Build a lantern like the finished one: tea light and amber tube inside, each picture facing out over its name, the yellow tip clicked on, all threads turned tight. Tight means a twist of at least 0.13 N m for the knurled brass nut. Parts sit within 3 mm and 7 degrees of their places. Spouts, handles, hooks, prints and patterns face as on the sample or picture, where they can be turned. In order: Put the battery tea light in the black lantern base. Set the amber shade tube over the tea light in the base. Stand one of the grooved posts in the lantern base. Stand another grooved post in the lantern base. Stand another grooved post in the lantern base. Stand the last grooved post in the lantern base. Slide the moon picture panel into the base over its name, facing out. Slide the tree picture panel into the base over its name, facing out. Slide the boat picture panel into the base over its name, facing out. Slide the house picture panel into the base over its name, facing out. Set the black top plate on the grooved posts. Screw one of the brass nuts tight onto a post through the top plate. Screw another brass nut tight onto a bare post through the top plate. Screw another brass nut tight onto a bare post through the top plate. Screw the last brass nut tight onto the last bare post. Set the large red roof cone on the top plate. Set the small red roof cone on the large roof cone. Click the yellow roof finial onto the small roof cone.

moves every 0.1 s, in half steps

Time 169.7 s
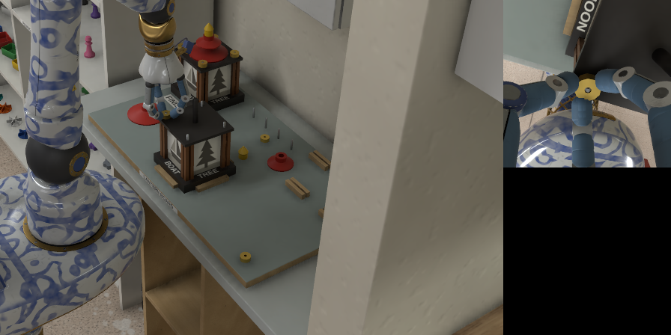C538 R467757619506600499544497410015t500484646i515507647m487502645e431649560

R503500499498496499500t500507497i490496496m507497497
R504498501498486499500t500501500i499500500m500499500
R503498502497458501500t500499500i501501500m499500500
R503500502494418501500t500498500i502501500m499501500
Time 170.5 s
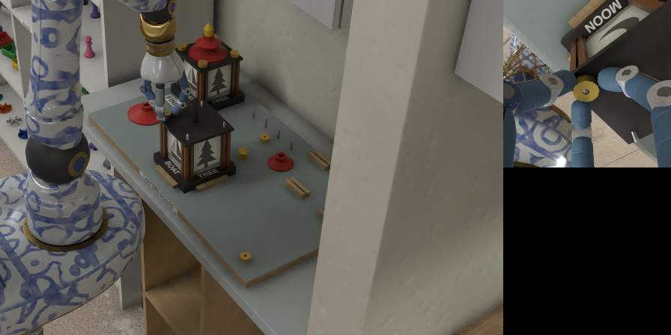C538 R468757620507600499583494445022t500480646i518509647m483504645e432649561

Rm501501500
R500500500500502500500t500503501i494498500m500506502
R500498500500504500500
R500498500500506500500t500504500i494498499
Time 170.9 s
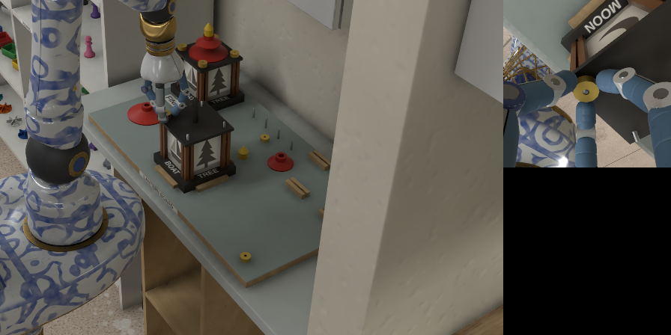C538 R468757620507600499582494443020t500482647i515508648m483509647e432649561

R500500500503510499500t500501500i498499499m501501500
R500500500503518499500t500505498i492495496m507496497
R500500500503530499500t500508496i489494494m510494495
R500500500500536500500i489494494
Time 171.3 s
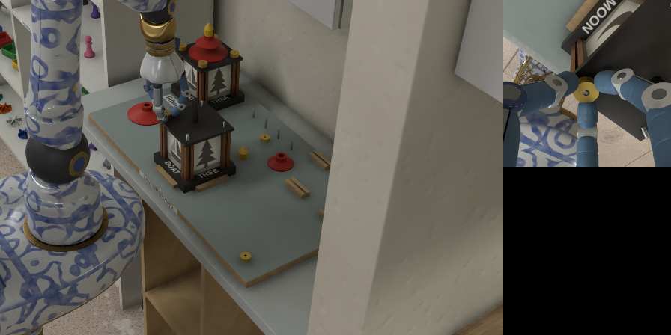C538 R468757620507600499572495430016t500484646i514507647m486509646e431649560

R500498500502538501500t500509496i488493493m510494495
R500498500503538499500t500510495i486493492m511492494
R500498500503538499500t500511495i483493491m512489493
R500498500503538499500t500513493i481493489m512488491
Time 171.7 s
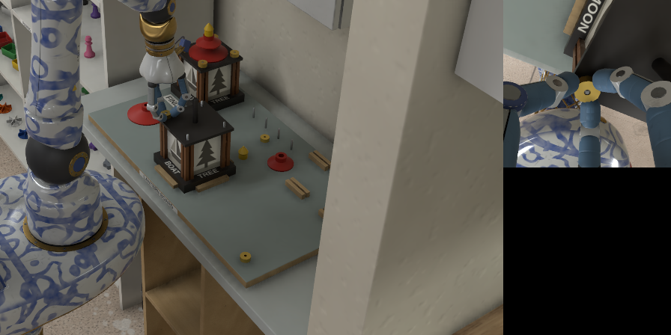C538 R468757620506600499550496414016t500484646i515505647m488511645e431649561

R500498500503538499500t500515493i478492488m513486491
R500498500501532498500t500515492i477493487m514485489
R501498498501524498500t500513494i480495490m511486492
R501498498500516500500t500510495i482498492m510487493
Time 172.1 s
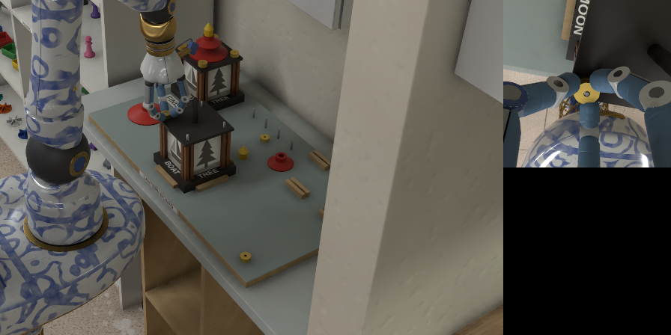C538 R468757620507600499531497405015t500485646i514503646m487510645e431649561

R498498499502512501500i484499492m509487493
R498498499500512500500t500511494i481499491m511485492
R498498499501514498500t500513493i479498489m513484490
R498498499501518498500t500514493i477498488m514483489
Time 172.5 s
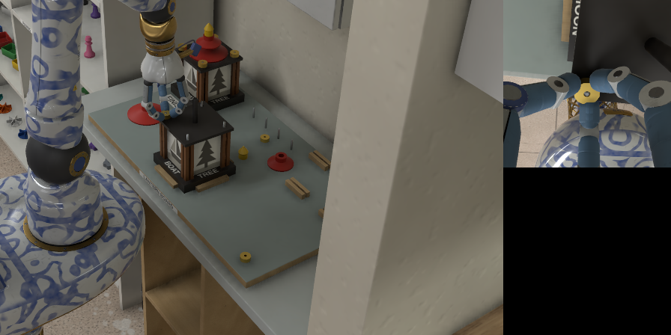C538 R468757620507600499522498403014t500485645i514503646m487510646e431649561

R498498499503528499500
R498498499502528501500m514482488
Ri477499488m514481488
Ri476501488
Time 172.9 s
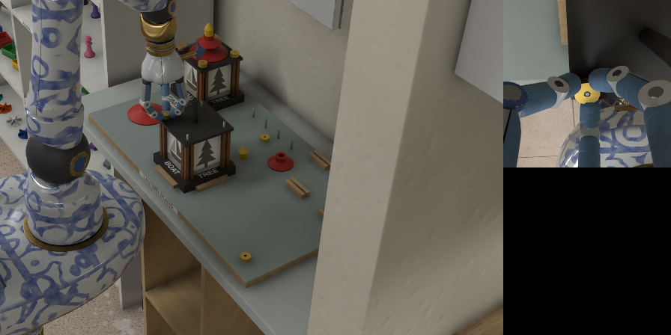C538 R468757620506600499509499400014t500486645i514502646m487511645e432649561

hold
Ri475502488m513480488
R500500500
hold
Ri475503488m512479488
hold
R498498499t501513493i475504488m512478488
Rt500507497i487500495m509491495
Rt500500501i500499500m501501500
Rt500499500i501500500m500501500
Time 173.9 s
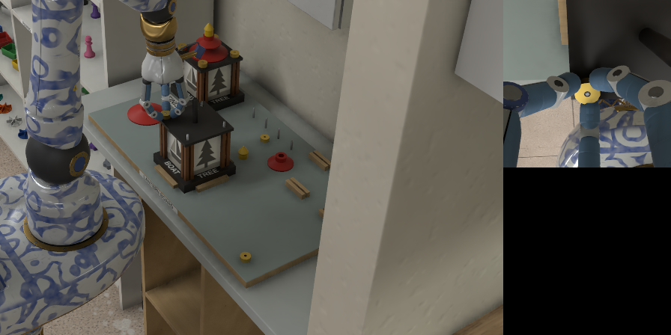C538 R468757620506600499509499400016t500485646i515502647m486512646e432649561

Rt500499500i501501500m499501500
Rt500498499i501502499m498500499
Rt500497499i501502499m497501499
Ri501503499m497501500
Rm499500501
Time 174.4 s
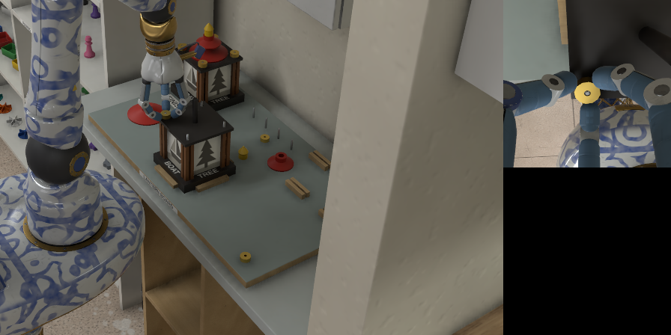C538 R468757620507600499508499400022t500481645i517504646m483513645e431649561

R500492500m501499500
R500480500
R500458500t500499501i502503501m500499500
R500432500t500498501i502504501m498499501
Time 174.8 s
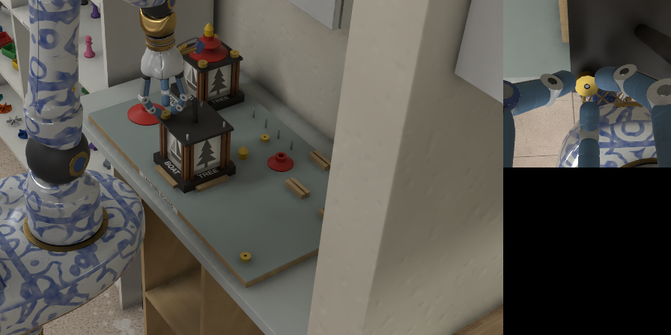C538 R468753620507600499508499400023t500481645i518506646m484512646e430649559

R507418493500488500500t500498501
R521422483497466501500i501503501
R540442471496444502500m499500500
R561468461495426504500i500501500
